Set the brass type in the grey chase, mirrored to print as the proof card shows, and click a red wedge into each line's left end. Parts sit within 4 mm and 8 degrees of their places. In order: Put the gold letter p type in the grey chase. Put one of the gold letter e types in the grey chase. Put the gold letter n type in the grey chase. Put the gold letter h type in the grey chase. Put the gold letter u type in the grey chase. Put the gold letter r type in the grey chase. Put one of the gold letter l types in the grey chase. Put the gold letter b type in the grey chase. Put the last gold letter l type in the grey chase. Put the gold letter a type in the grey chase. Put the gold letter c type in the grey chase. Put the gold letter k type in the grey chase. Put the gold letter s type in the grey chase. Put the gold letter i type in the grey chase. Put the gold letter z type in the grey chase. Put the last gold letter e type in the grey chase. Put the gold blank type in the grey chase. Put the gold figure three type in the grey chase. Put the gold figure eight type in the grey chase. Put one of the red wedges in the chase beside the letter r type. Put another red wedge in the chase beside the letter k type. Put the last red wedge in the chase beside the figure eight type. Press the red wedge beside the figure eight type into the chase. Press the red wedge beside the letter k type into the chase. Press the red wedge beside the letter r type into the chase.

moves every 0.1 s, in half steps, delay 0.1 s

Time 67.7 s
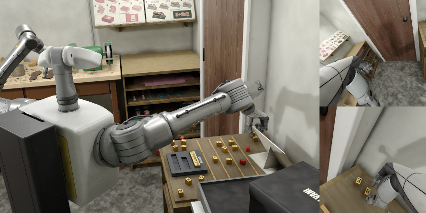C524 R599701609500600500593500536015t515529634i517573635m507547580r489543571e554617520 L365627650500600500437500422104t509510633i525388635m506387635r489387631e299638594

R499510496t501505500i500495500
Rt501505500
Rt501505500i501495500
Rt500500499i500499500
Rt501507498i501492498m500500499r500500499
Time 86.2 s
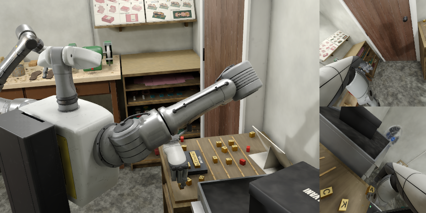C524 R509692515500600499532499405007t516534634i517567635m507547573r489544565e555594506 L365627650500600500437500422104t509510633i525388635m506387635r489387631e299638594

R511480581493426495500t502521493m500500497r500501497e446472581
R511490588493418493500t502521493m500500497r500501497e442480582
R510496586495416493500t502521493m500500497e444484572
R512500585496414491500t502521493m500501498r500501499e444484561
R512500585498416490500t502521493m500501498r500501499e454482545
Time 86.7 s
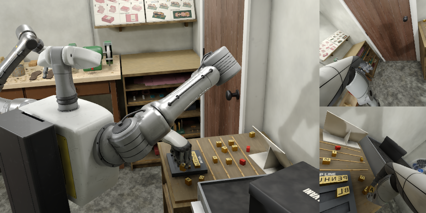C524 R512689538508599494588490453007t516534634i517567635m507548569r489545561e541588525 L365627650500600500437500422104t509510633i525388635m506387635r489387631e299638594

R510504586500418490500t502521493e458484536
R509510580502422491500t502521493
R507514560503440493500t502521493
R507514535503462495500t502521493
R505510515504480497500t502521493
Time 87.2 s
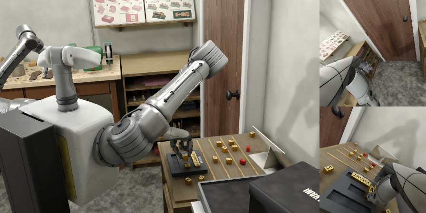C524 R515692558517599502598483512007t516534634i517567635m507549567r489546560e535586531 L365627650500600500437500422104t509510633i525388635m506387635r489387631e299638594

Rt502521493
Rt502521493
Rt502521493
R499502496t502521493
R499512496500500500500t502521493
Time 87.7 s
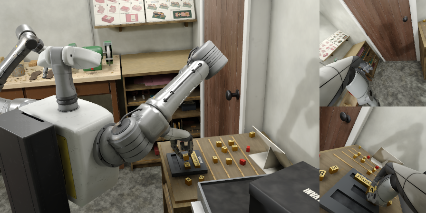C524 R515692558517598503598483513007t516534634i517567635m507549567r489546560e535586531 L365627650500600500437500422104t509510633i525388635m506387635r489387631e299638594

R497522494t502521493
R497522494t502521493
R499514496t502521493
R499508496t502521493
R497504494500500502500t502521493
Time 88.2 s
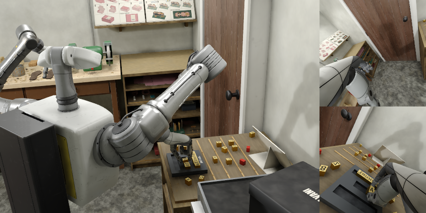C524 R514697557517598503598483514007t516535634i517567635m507549567r489546560e534590534 L365627650500600500437500422104t509510633i525388635m506387635r489387631e299638594

R499502496498500511500t502521493
R505504495497500519500t502520493i504478492
R509508494498500523500t501519494
R509508494498500523500t501519494
R506502497499500515500t501519494
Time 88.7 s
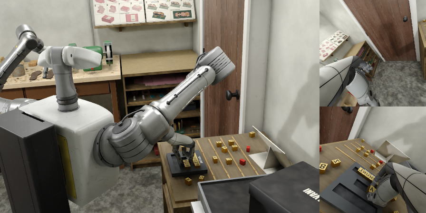C524 R515699557502600501599498514007t516535634i517567636m507549567r489546560e542590525 L365627650500600500437500422104t509510633i525388635m506387635r489387631e299638594

Rt501520494
Rt502520493
Rt502520493
Rt501515495i502483494
Rt500505499i500494499
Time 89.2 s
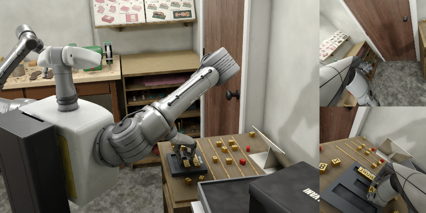C524 R515699557500600500599500514007t516534634i517567635m507548567r489546560e543590524 L365627650500600500437500422104t509510633i525388635m506387635r489387631e299638594

Rt500499500i500501500
hold
Ri501501500
Rt500499500i500501500
Rt500497500i500503500
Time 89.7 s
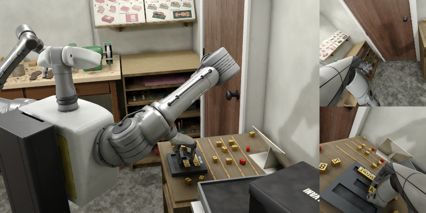C524 R515699557500600500599500514011t515532634i517569636m507548567r489546560e543590524 L365627650500600500437500422104t509510633i525388635m506387635r489387631e299638594

Rt499495500i499505500m500499504r500499503
Rt499497500i499506500m500499506r500498506
Rm499500508r500498508
R501498496i499505500m500498505r500498507
R501482496m500498505r500499505
